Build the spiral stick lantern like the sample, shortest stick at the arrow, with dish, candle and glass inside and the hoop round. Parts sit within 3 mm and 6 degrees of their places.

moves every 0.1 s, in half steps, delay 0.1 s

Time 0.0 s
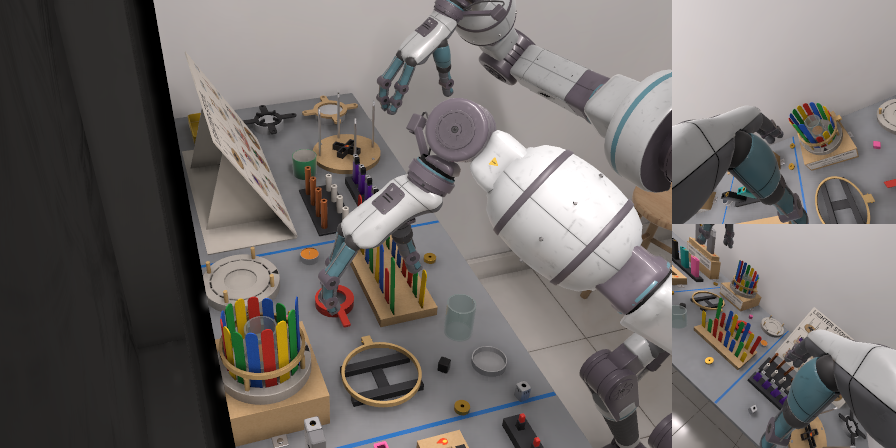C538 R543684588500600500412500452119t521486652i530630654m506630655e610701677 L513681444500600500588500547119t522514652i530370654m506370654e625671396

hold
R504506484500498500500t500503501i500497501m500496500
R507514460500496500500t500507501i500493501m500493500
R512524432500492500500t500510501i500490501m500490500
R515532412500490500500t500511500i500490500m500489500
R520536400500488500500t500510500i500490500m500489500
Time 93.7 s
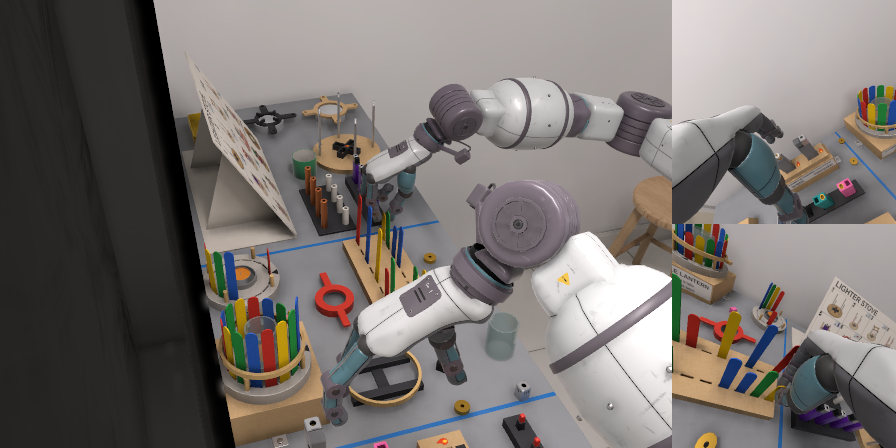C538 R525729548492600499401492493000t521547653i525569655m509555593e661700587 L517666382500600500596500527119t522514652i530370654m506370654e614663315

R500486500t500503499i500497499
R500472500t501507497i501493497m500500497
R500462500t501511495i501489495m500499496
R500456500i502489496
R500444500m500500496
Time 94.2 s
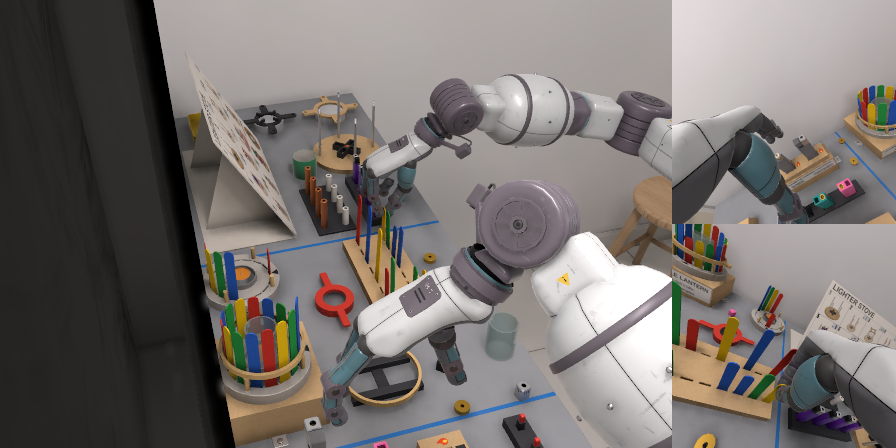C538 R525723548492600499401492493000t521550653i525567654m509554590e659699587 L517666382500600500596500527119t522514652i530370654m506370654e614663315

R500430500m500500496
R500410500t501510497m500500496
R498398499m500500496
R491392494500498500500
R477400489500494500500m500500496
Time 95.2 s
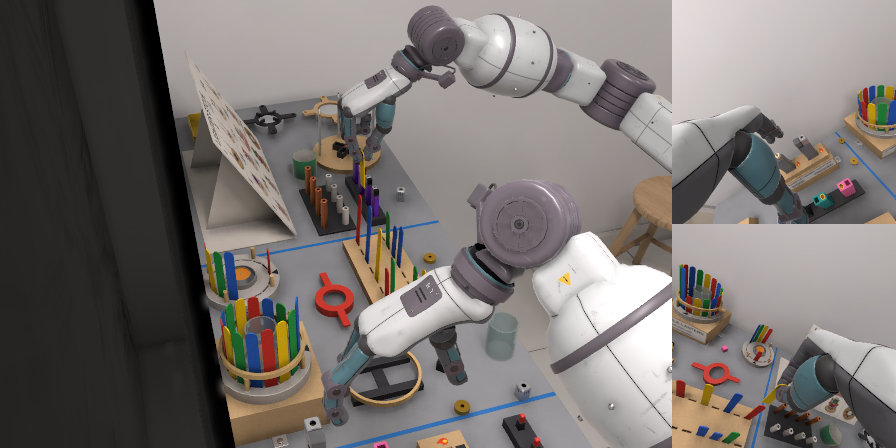C538 R507690541493600498402492481000t521550653i525567655m509555580e637675578 L517666382500600500596500527119t522514652i530370654m506370654e614663315

R399528462500482504500e426462454
R399530461500482504500
R399530461499482504500
R399532462499482504500
R401534463499482504500
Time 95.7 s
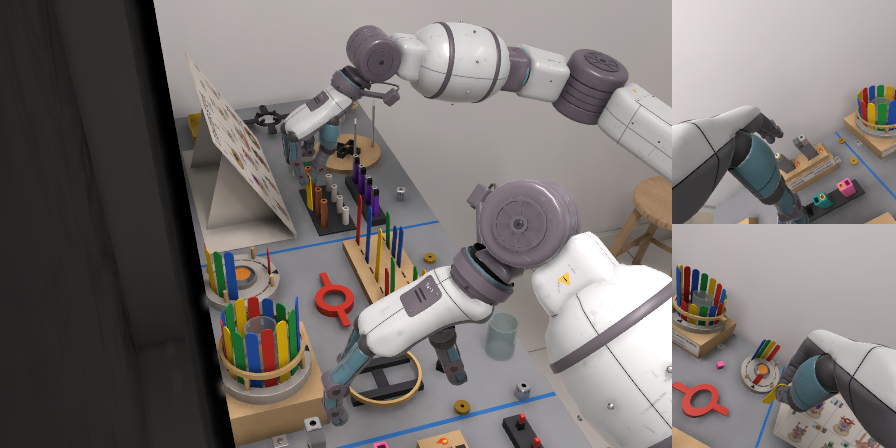C538 R482697532492600496407491465000t522550653i525567655m509556579e616666563 L517666382500600500596500527119t522514652i530370654m506370654e614663315

R412548468500484504500
R429562474501488503500
R456570487501492503500
R481564495499496502500
R495554502
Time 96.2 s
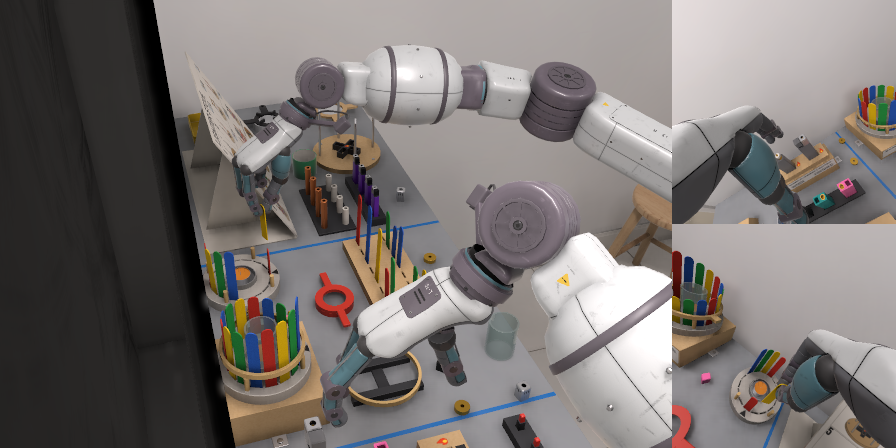C538 R464710525492600495411491455000t522550653i525567655m509556579e602669551 L517666382500600500596500527119t522514652i530370654m506370654e614663315

R501542503
R502526501
hold
R500502500
hold
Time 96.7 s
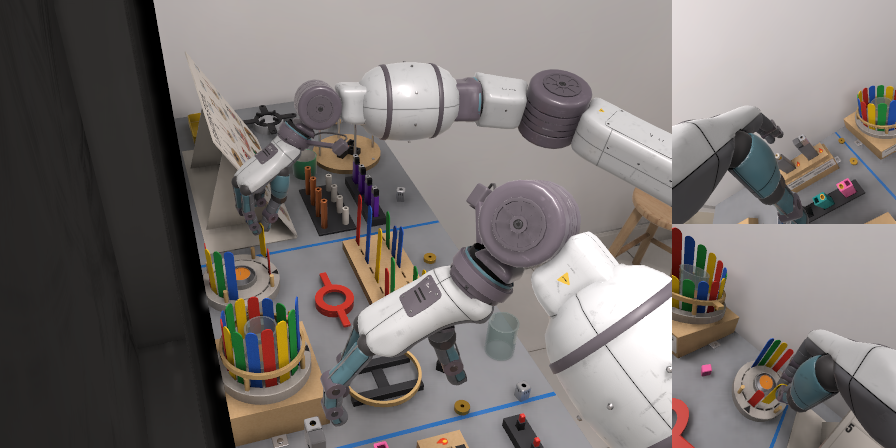C538 R464718525491599495411490455000t522550653i525567655m509556579e603671552 L517666382500600500596500527119t522514652i530370654m506370654e614663315

hold
hold
R503508503
R504518506
R504524506
R502524501
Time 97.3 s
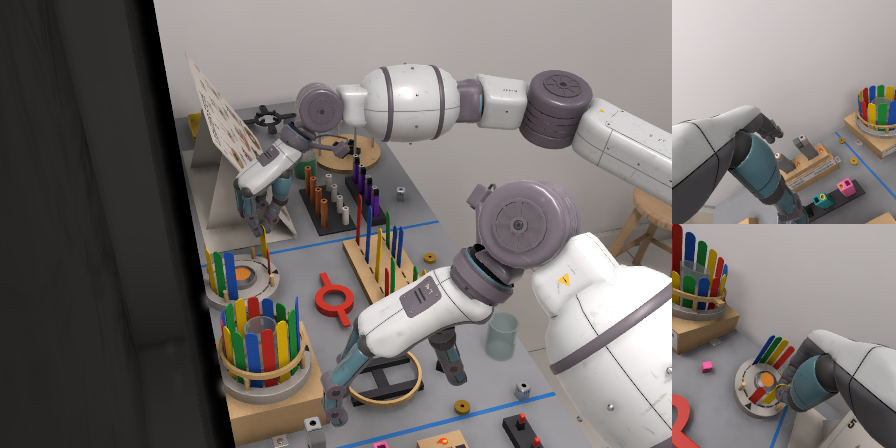C538 R465720526491599495411490455000t522550653i525567655m509556579e604672553 L517666382500600500596500527119t522514652i530370654m506370654e614663315

R501522498
R499520497
R496520499
R494518498
R496512499
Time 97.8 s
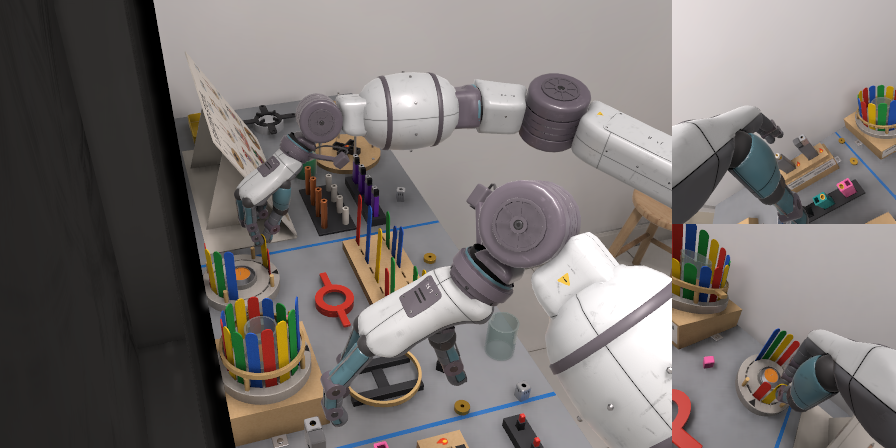C538 R464726526491599495411490455000t522550653i525567655m509556579e603674553 L517666382500600500596500527119t522514652i530370654m506370654e614663315

hold
hold
hold
R500504500t501505498i501495498
R499510502t500501500i500499500
R499512502t500499500i500501500
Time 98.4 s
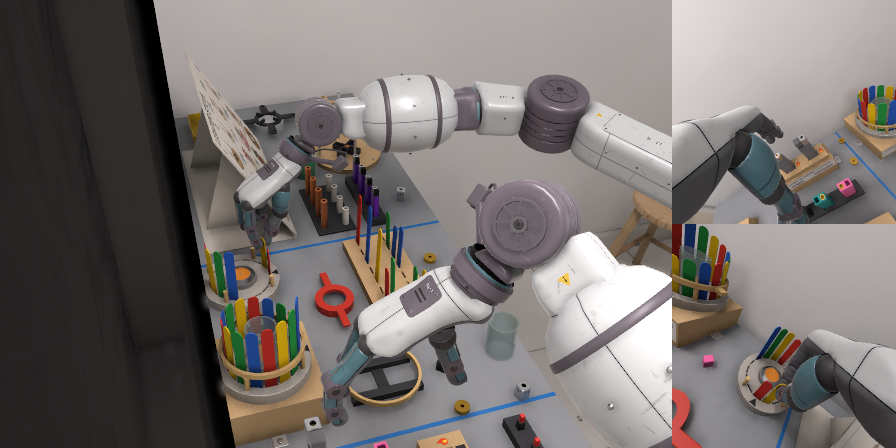C538 R464727526491599495411490455000t522549653i525567655m509556579e603675553 L517666382500600500596500527119t522514652i530370654m506370654e614663315

R501508503
Rt500499500i500501500
Rt500499500
R500498500t500495500i499505500m500500501
R500492500t500492500i498508500m500499506
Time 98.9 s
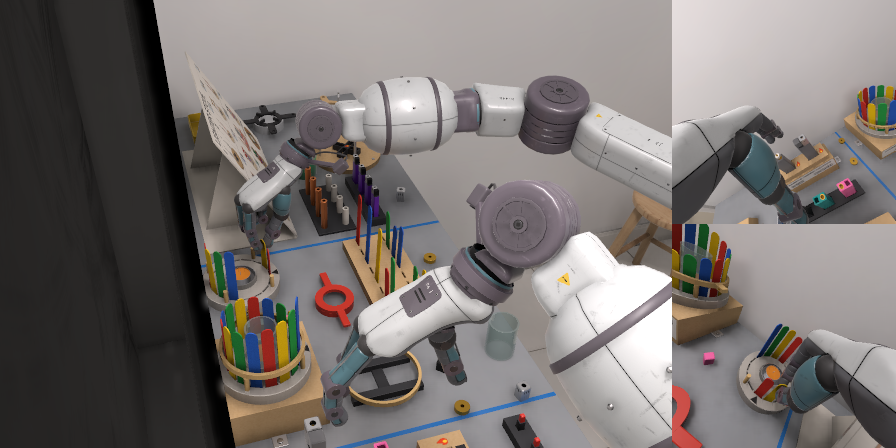C538 R464728526491599495411490455000t521547653i525570655m509556579e603675553 L517666382500600500596500527119t522514652i530370654m506370654e614663315

R500478500m500498509e502500501
R500460500t500495500m500497507
R504446501i500502500m500498505
R514436501504502501500m500499504
R542436503509508504500m500500503
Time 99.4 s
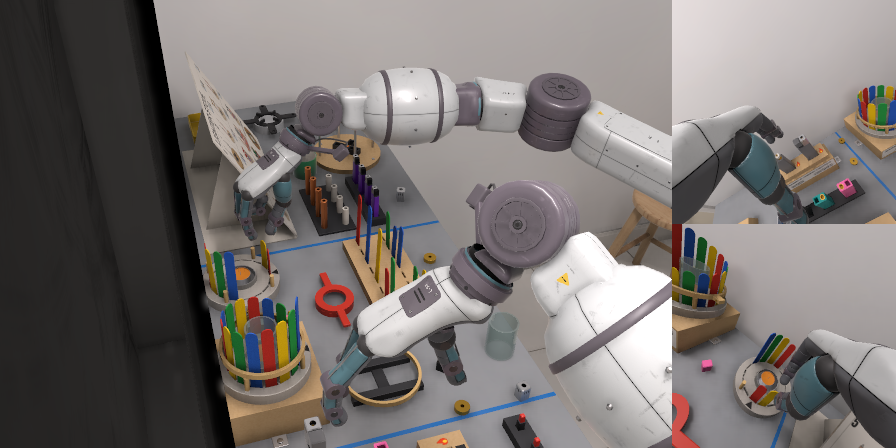C538 R465718526491599496411490455005t521539653i524577655m509553589e604672554 L517666382500600500596500527119t522514652i530370654m506370654e614663315

R569442506514512508500m500501502
R593454509518516509500m500501502
R604468509520518510500
R606476509522518509500m500501501
R604480509522518509500e579536557
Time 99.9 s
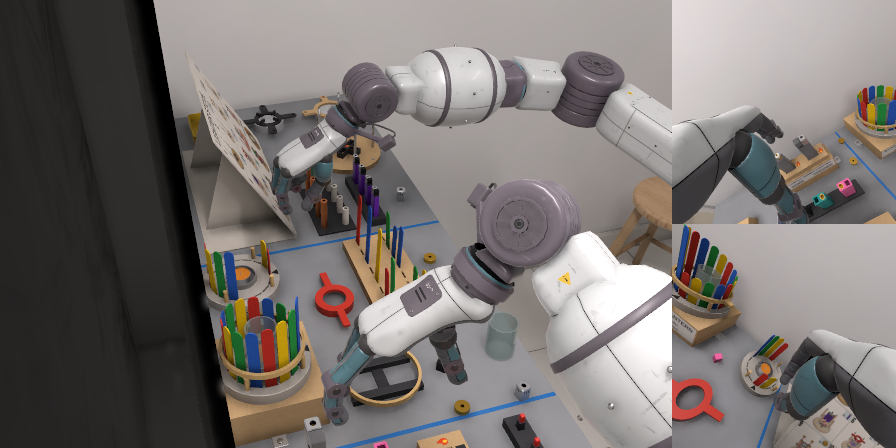C538 R487707529483598513407488466006t521539653i524577655m509554592e626670571 L517666383500600500596500527119t522514652i530370654m506370654e614663315

R604480509522520509500
R606482509522520509500
R608480510522518509500
R608484510523518507500
R603504510523520507500
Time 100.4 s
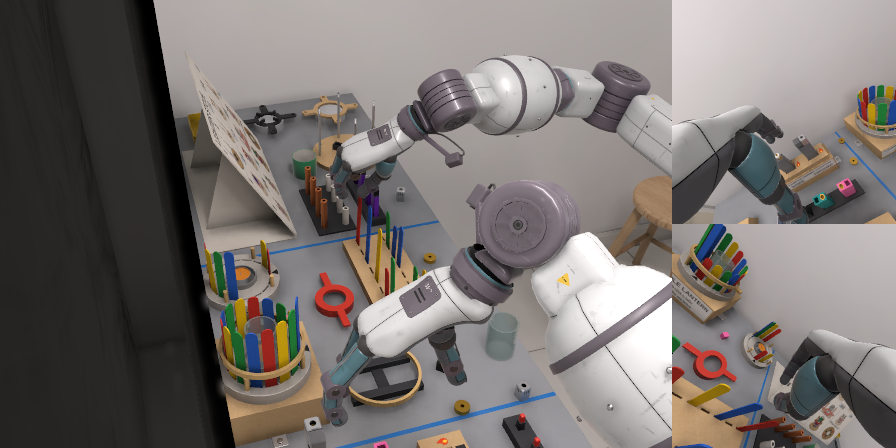C538 R514701531477591534404484479006t521539653i524577655m509554592e643682582 L517666382500600500596500527119t522514652i530370654m506370654e614663315

R593528509521518506500
R568558507516514504500
R539574505509508499500
R516574502505504498500
R504558501
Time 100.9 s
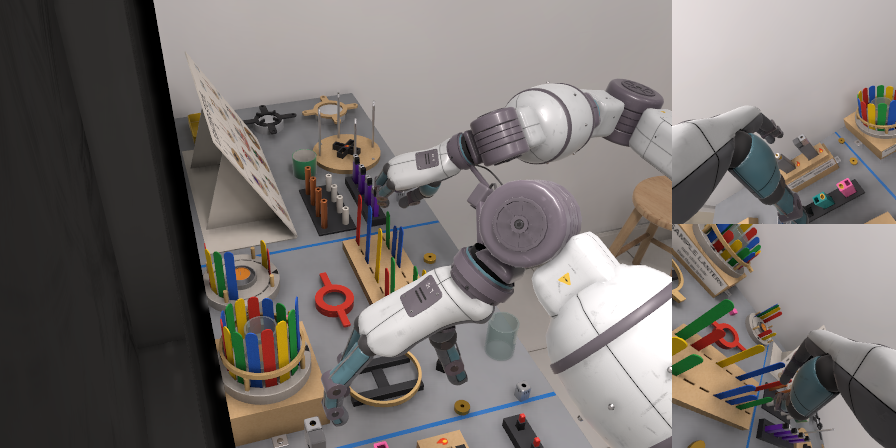C538 R529714533477585547403482486007t521539653i524577655m509554592e653693585 L517666382500600500596500527119t522514652i530370654m506370654e614663315

R500532500
hold
hold
hold
hold
R499514497t500503500i500496500
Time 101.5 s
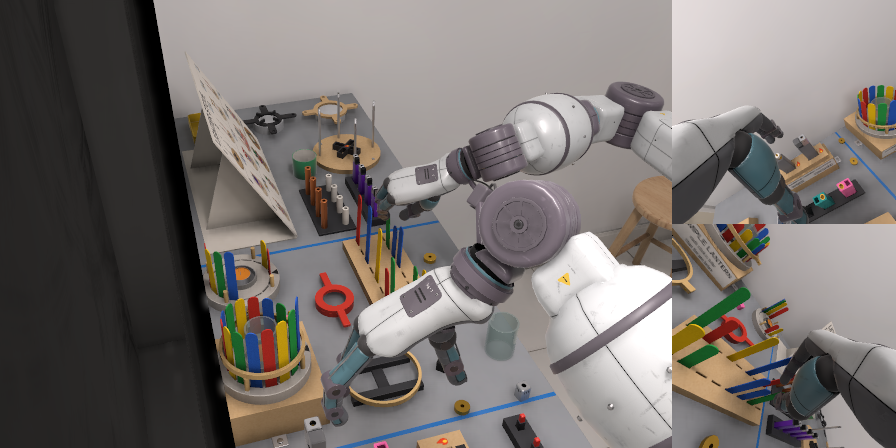C538 R529718533478585547403482486007t521539653i524577655m509554592e653693585 L517666382500600500596500527119t522514652i530370654m506370654e614663315

R500528496t500504500i500495500
R501538498i500494500
R500536500t500504500i501494500
R500528500t500503500i501494500
R500518500t500503500i501494500
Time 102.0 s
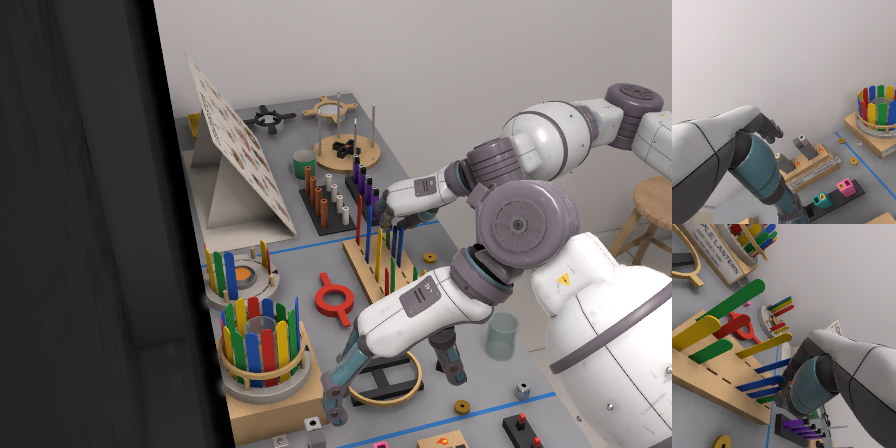C538 R529725532478585547403482486000t521544653i524569655m509554592e654694586 L517666382500600500596500527119t522514652i530370654m506370654e614663315

R500508500t500504500
R500500500
R500486500t500501500
R500470500t500503499i501494498
R500460500500498500500t501507497i502489496m500500496
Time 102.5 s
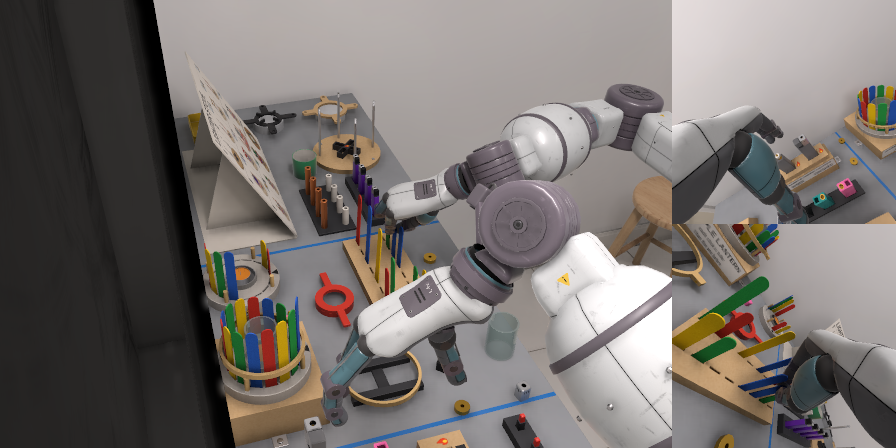C538 R529724533478585547403482486000t521547653i525566655m509554592e654694586 L517666382500600500596500527119t522514652i530370654m506370654e614663315

R503456499500496500500t501511496i502487495
R502442501500490500500m500500496
R502424501500484500500m500500496
R502406501500478500500i502489497m500500496
R502396501500476500500m500500496
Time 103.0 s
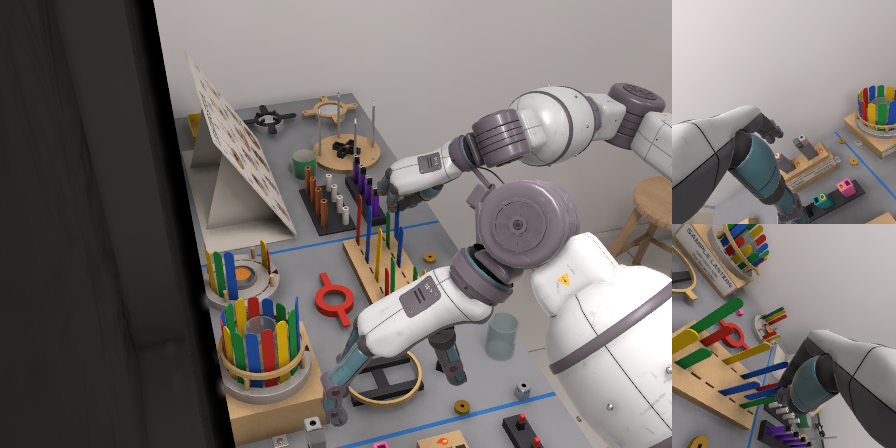C538 R529707532473585544405482476000t521547652i525564655m509554586e654694586 L517666382500600500596500527119t522514652i530370654m506370654e614663315

R491394501500472500500m500500496
R474402501499466502500
R448426501497464501500m500500496
R426456501497462501500
R408488500500462500500
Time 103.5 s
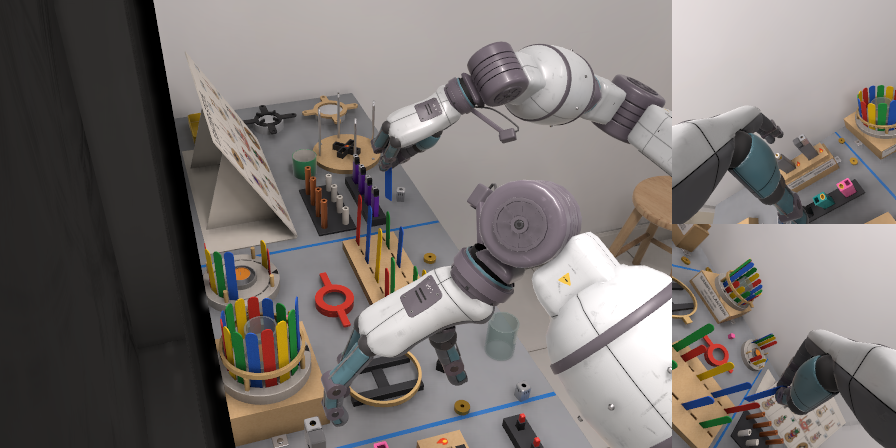C538 R520686532461586534416481450000t521547653i526564655m509554580e650687584 L517666382500600500596500527119t522514652i530370654m506370654e614663315

R396508498499460502500t502511497m500501498
R389516497499460502500e449458478
R389520499497462501500
R385522498497460501500
R380520498499460504500
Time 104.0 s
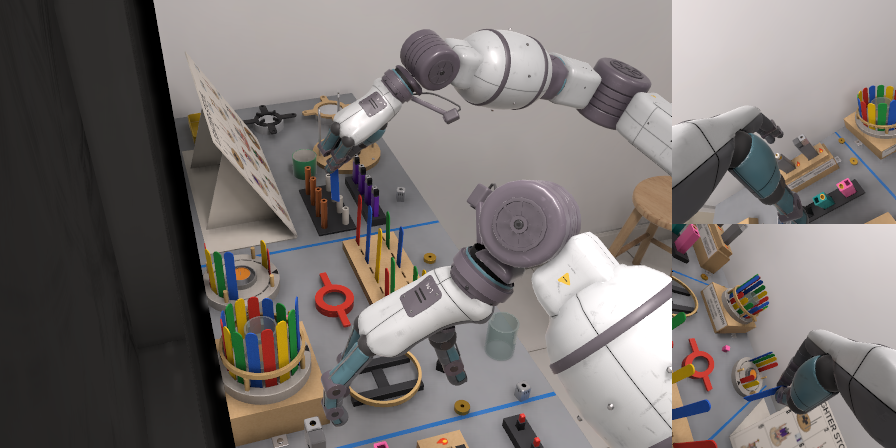C538 R492688531452586518437481425000t521547653i526564655m509555578e635675577 L517666382500600500596500527119t522514652i530370654m506370654e614663315

R387520498499462504500
R389522499499462502500
R397524498499464502500
R405528497499468502500
R419546498499474502500
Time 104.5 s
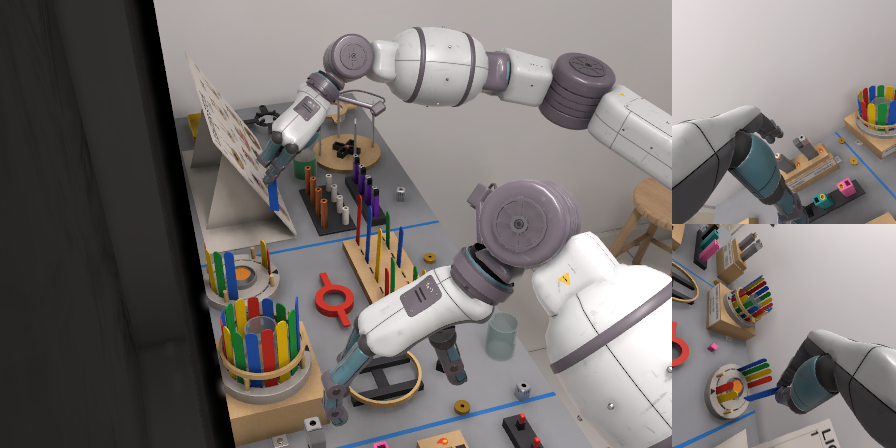C538 R465694531449586501464480409000t521547653i526564655m509555578e610668558 L517666382500600500596500527119t522514652i530370654m506370654e614663315

R432568499499478502500
R454578501501486503500
R476572501501492503500
R492558503
R499548504
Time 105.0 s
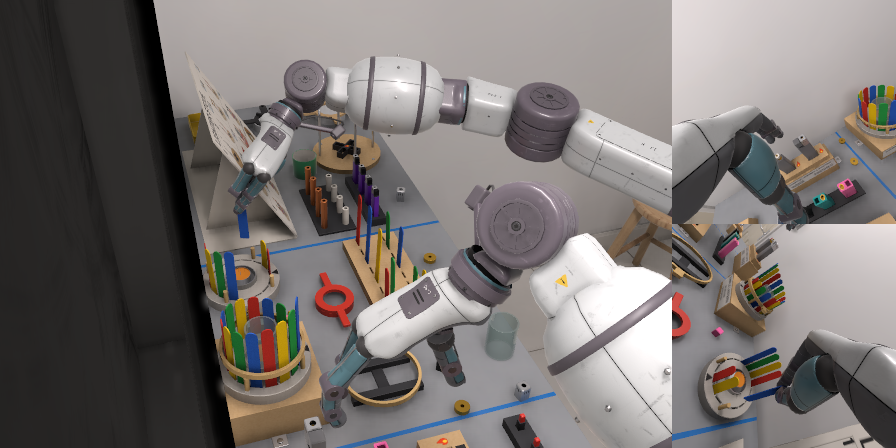C538 R455711530448585495476479405000t521547653i526564655m509555578e596675545 L517666382500600500596500527119t522514652i530370654m506370654e614663315

R500532500
R500516500
hold
hold
hold
hold
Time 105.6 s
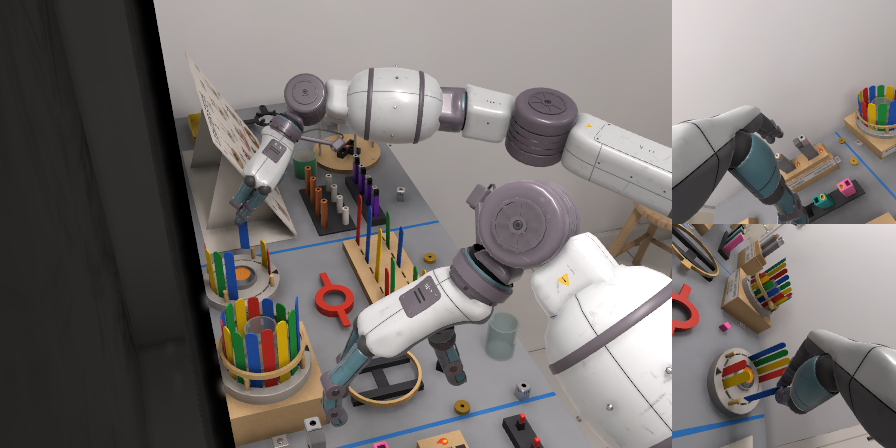C538 R455715530448585495475479405000t521547653i526564655m509555578e596677546 L517666382500600500596500527119t522514652i530370654m506370654e614663315

R500510500
R497520501
R497526501t503511496i501490496
R498526499
R501522498
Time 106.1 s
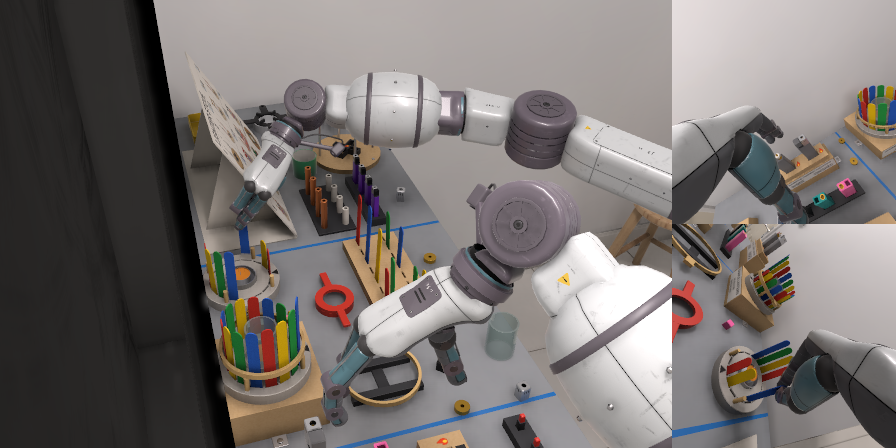C538 R455720530448585495475480405000t522548653i525564655m509555578e596679546 L517666382500600500596500527119t522514652i530370654m506370654e614663315

R501518498
R500518496
R498520493
hold
hold
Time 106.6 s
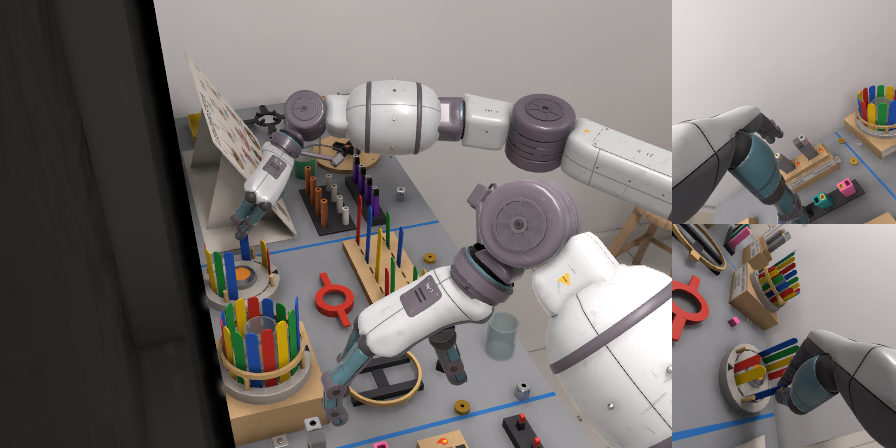C538 R455724529448585495475480405000t522548652i525564655m509555578e596681546 L517666382500600500596500527119t522514652i530370654m506370654e614663315

hold
hold
R500500500
hold
R500504500t502505499i501495499
R501506503t500499500i500499500
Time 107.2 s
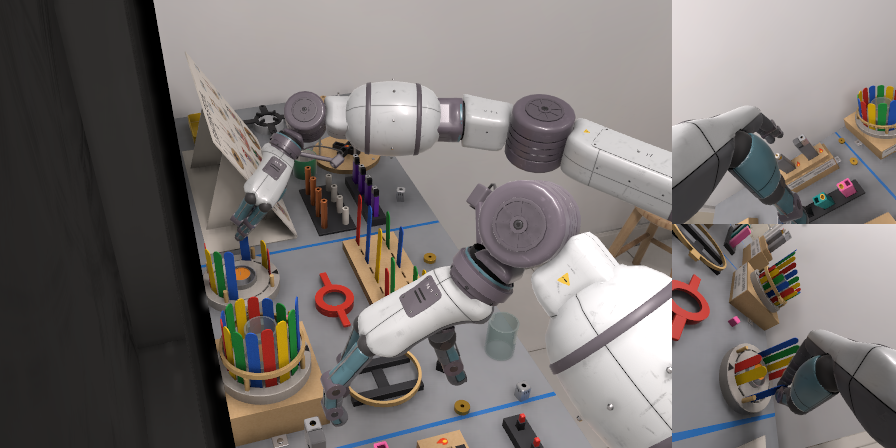C538 R455724529448585495475480405000t522548652i525565655m509555578e596681546 L517666382500600500596500527119t522514652i530370654m506370654e614663315

R500508504i500500499
R499508504i500501500
R499506502t501500500i500502500
R500504500i500504500
R500500500t501497499i499509499m500500501
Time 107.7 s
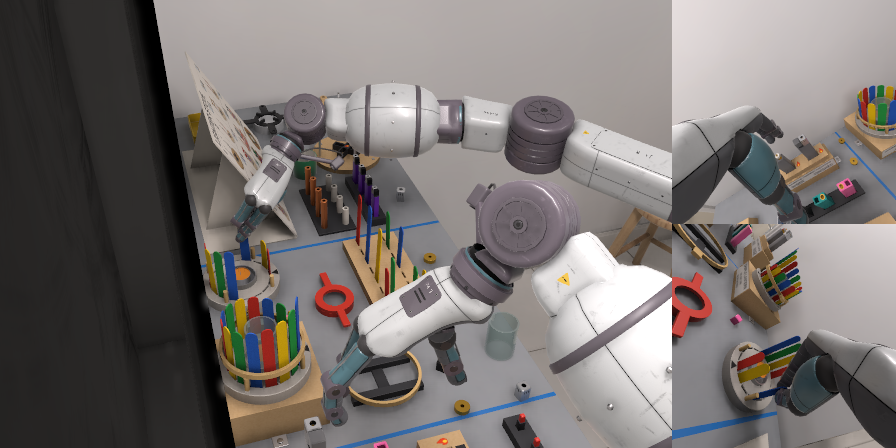C538 R455726530448585495475479405000t521544653i525563655m509555578e596682546 L517666382500600500596500527119t522514652i530370654m506370654e614663315

R500498500t501492499i498516498m500499507
R500486500t500491500i497518498m500498509
R500470500t500495501i499509501m500499505
R503450499499504497500t500500501i500501502m500498505
R503438497498508493500t500503500m500499504
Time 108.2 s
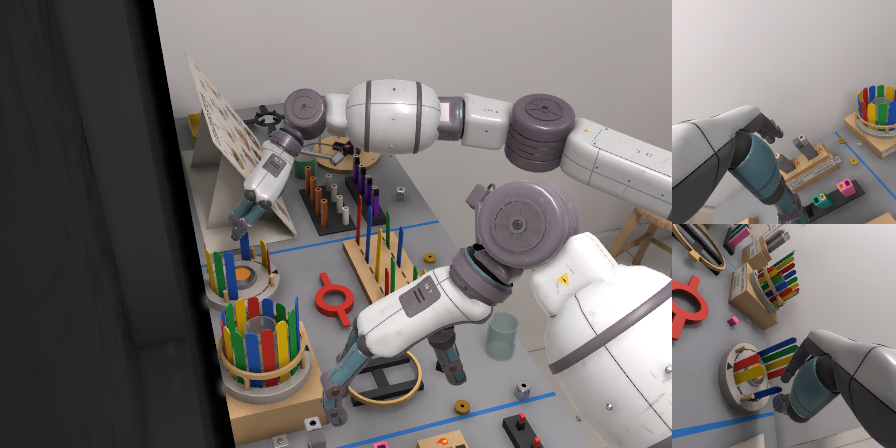C538 R455722530448585495475479405011t522536653i523581654m509554586e596680546 L517666382500600500596500527119t522514652i530370654m506370654e614663315

R514430492498516488500
R527428487496522483500m500500503
R543438483491528479500m500501502
R556458477486530480500
R569478473486530480500m500501502
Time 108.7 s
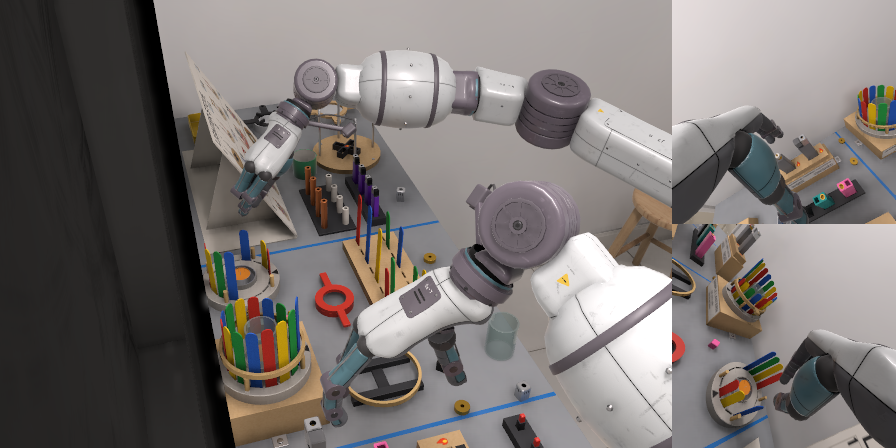C538 R463705526460592499453479414006t522539653i524578655m509553591e605669553 L517666382500600500596500527119t522514652i530370654m506370654e614663315

R574490471486528482500m499501502e566496562
R575494467484528481500e562498555
R574498469485528479500e557500546
R574496469485528479500
R574494469485530479500
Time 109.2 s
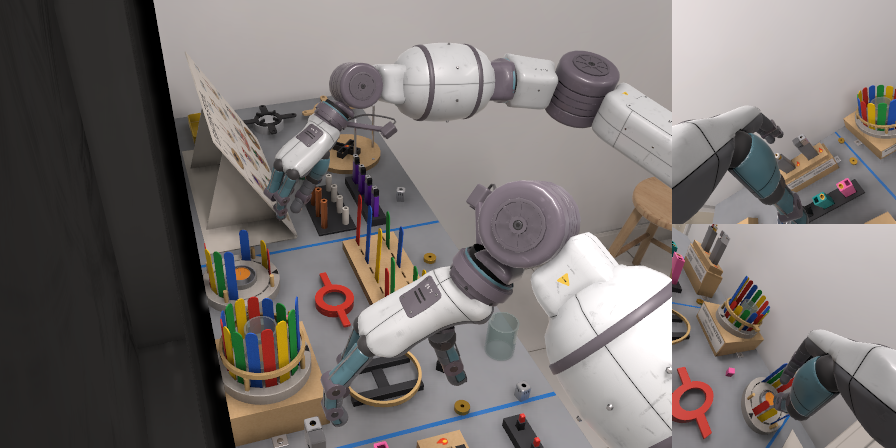C538 R482704518475597496430479432007t522539653i524578655m508554593e621668567 L517666382500600500596500527119t522514652i530370654m506370654e614663315

R576496470485530479500
R576496470485530479500
R574498471484528481500
R572496470484528481500
R574498471485528479500
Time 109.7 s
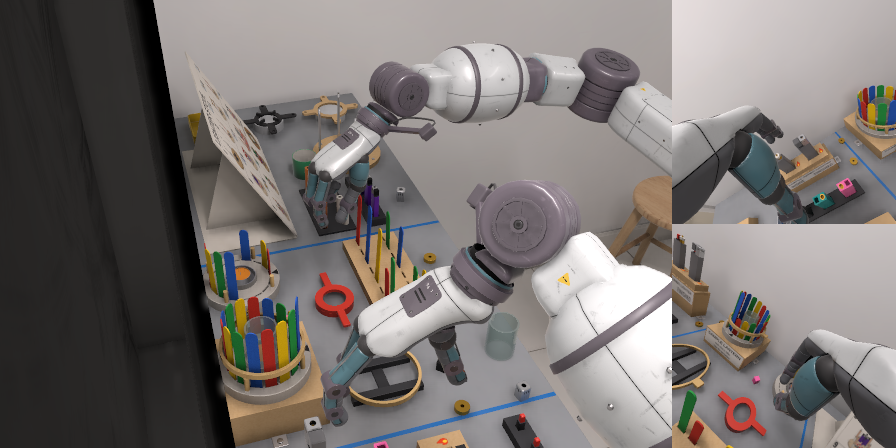C538 R502703510489598487412484455007t522539653i524578655m508554593e633671575 L517666382500600500596500527119t522514652i530370654m506370654e614663315

R574496469485530479500
R573504473486530480500
R569514473485530479500
R557532480484528481500
R543552484484526485500
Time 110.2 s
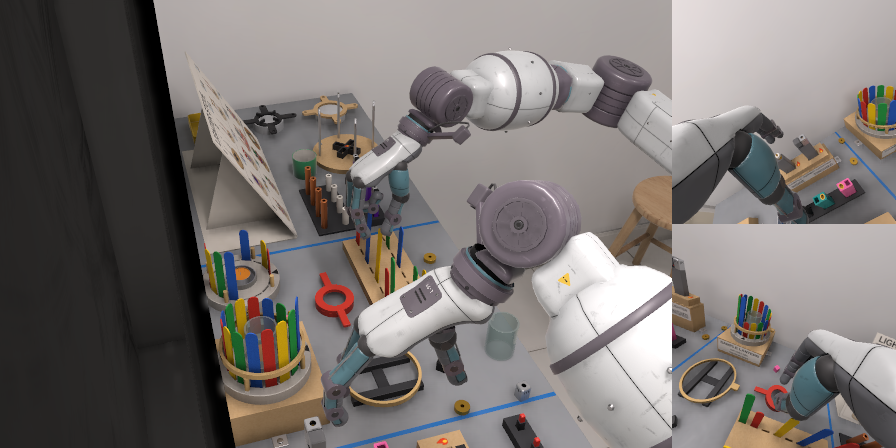C538 R520705502500597475402495482007t522539653i524578655m508554593e641678580 L517666382500600500596500527119t522514652i530370654m506370654e614663315

R527562491485522488500
R515560495488516491500
R505542498493508495500
hold
R500504500
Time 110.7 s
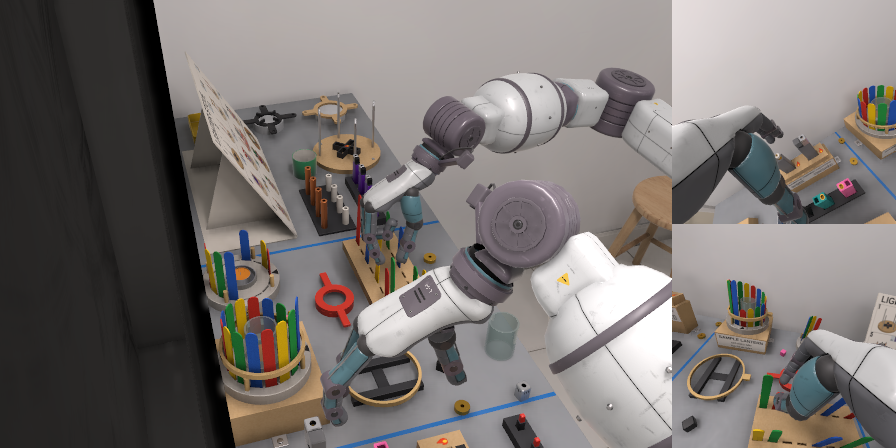C538 R524717501502594467400500494007t522539653i524578655m508554593e645684582 L517666382500600500596500527119t522514652i530370654m506370654e614663315

R500500500
hold
R497506501t500502501i500496500
R497520503t499503500i500495500
R495532502500502500500t499504500i500494500
R497538503t500505500i501494500
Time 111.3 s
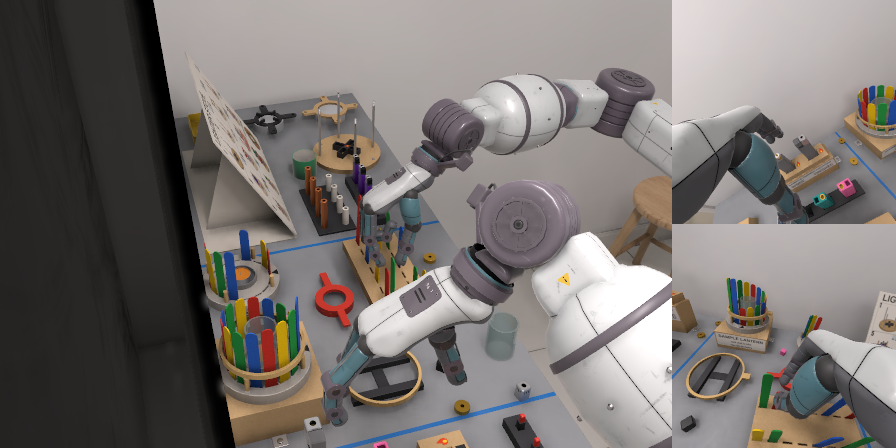C538 R524719501503594467400501494003t521541653i524574655m508554593e645685583 L517666382500600500596500527119t522514652i530370654m506370654e614663315

R497532501i501494500
R500522500t500504500i501494500
R500512500t500505500i500495500
hold
R500494500t500501500
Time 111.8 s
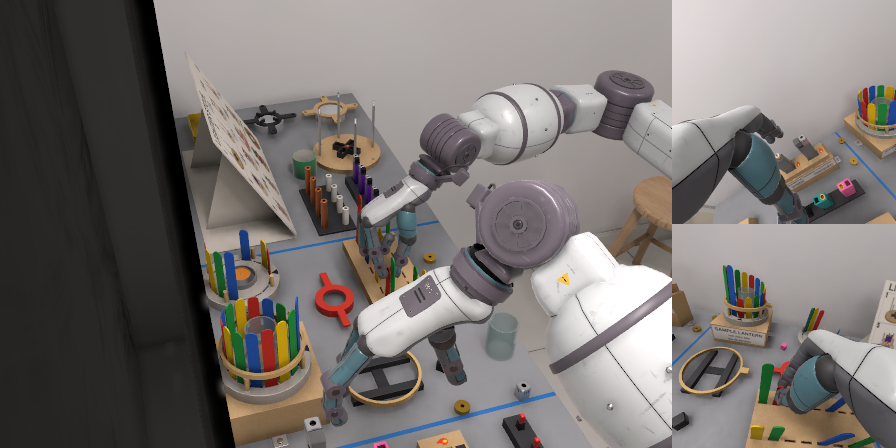C538 R523725501502594467400500494000t521546653i525567656m508554593e645686583 L517666382500600500596500527119t522514652i530370654m506370654e614663315

R500478500t501504498i501494498m500500498
R500464500t501509497i502490497m501499496
R500458500t502513495i502489496
R503450499500504500500i501491497m500500496
R500434500500508500500t502516496i502488496m500500496
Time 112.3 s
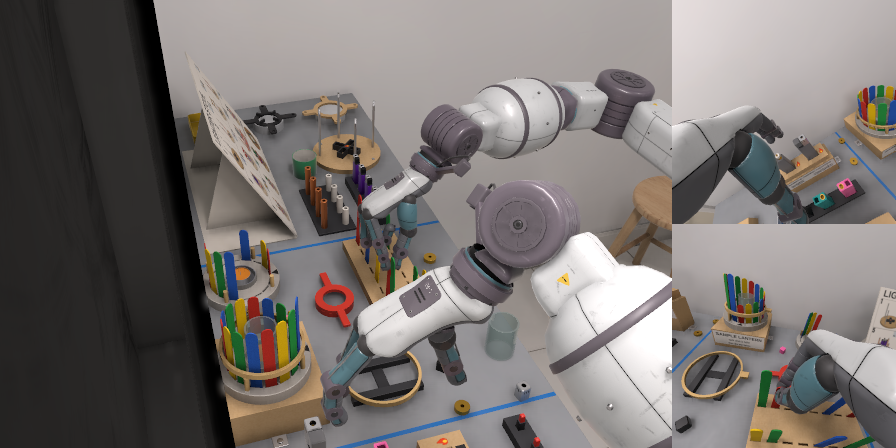C538 R523718501502594467400500495000t521547653i525564655m509553590e645684582 L517666382500600500596500527119t522514652i530370654m506370654e614663315

R495416502500516500500t501514496m500500496
R487404506500524500500m500500496
R474410511502530501500e477460487
R459430516502534501500t502513496m500500496e471458482
R444462521502538501500
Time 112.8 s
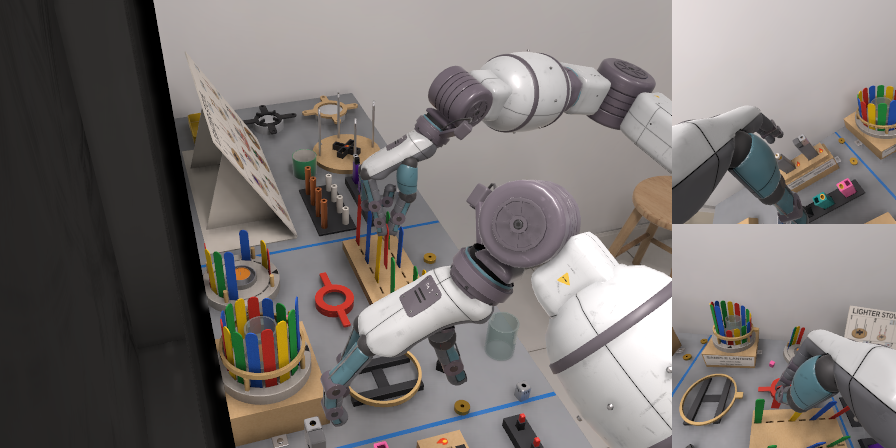C538 R520697503495594467401500513000t521548653i526564655m509554584e640676580 L517666382500600500596500527119t522514652i530370654m506370654e614663315

R437482525501540503500m500500497
R434494526501540503500m500501498
R434496526502538501500
R431496527502538501500m500502498
R432498525502540501500
